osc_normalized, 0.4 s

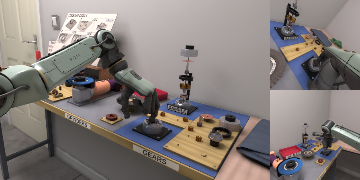R 516 -158 38, 1 -2 -100, 25 -97 2, 42, tips 18 12 147, 19 94 148, 8 52 89, -13 49 80. Base. Camera -44 -458 324, 83 48 -30, 51 -86 5

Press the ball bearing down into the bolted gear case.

[-0.009, 0.005, 0.040, 0.000, 0.000, 0.000, 0.23, 0.007, 0.000, 0.000, 0.003, 0.064, 0.002, 0.000, 0.000, 0.000, 0.000, 0.000, 0.000, 0.000, 0.000, 0.000]
